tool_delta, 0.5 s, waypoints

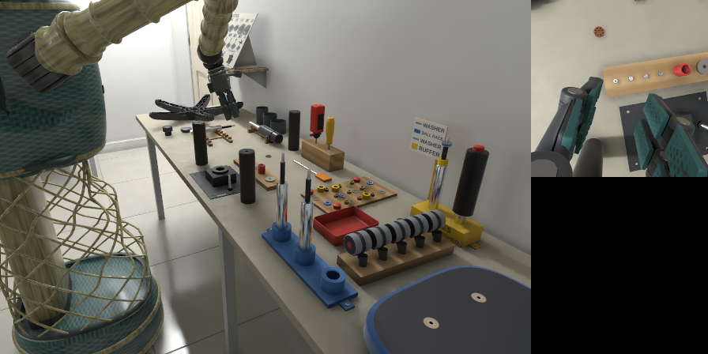R -129 351 1358, 30 95 0, 4 -1 -100, 46. Base. Camera 561, 0 42 91, 100 0 0

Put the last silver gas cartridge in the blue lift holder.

R443309528506466467500
